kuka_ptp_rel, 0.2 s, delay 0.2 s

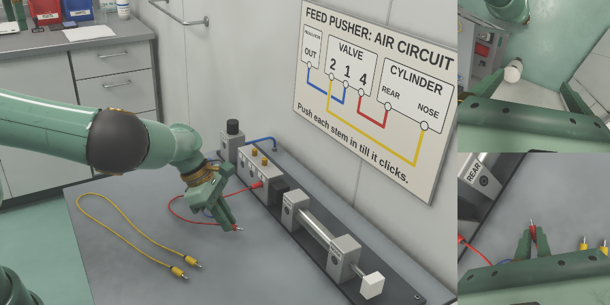R joints 84 51 -112 92 -154 82 92, 514 -399 51, 28 -42 -87, -84 -54 -1, 12. L joints 110 75 -79 119 164 -143 104, 351 358 365, 0 0 -100, 0 100 0, 110. Torso joints 398. Base. Camera 62 -979 680, 53 67 -52, 79 -62 0

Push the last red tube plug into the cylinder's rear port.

R: PTP_REL {A1 0.76, A2 0.41, A3 0.40, A4 -0.93, A5 1.18, A6 -0.68, A7 -2.48}
R: GRIP(0.0)
